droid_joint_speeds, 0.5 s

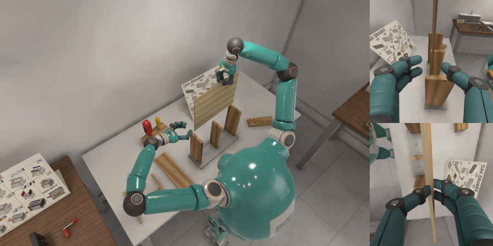R joints 159 63 -98 80 -47 107 -131, 414 -158 549, 12 4 -99, 99 5 12, 0, tips 0 -7 144, 12 6 146, -12 6 146. L joints 116 94 -96 122 -2 38 -173, 402 90 370, 4 -95 -31, -100 -5 1, 31, tips 0 25 145, 12 -24 147, -12 -23 146. Torso joints 452. Base. Camera -181 536 1403, 48 -36 -80, -61 -79 -2

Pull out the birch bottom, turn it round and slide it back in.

[0.02, 0.08, 0.00, 0.24, -0.01, -0.11, 0.21, 1.00, 0.000, 0.000, 0.000, 0.000, 0.000, 0.000, 0.000, 0.000, 0.000, -0.35, -0.16, 0.31, -0.02, -0.08, -0.07, -0.03, 0.75, 0.000, 0.000, 0.000, 0.000, 0.000, 0.000, 0.000, 0.000, 0.000, 0.000, 0.000, 0.000, 0.000]
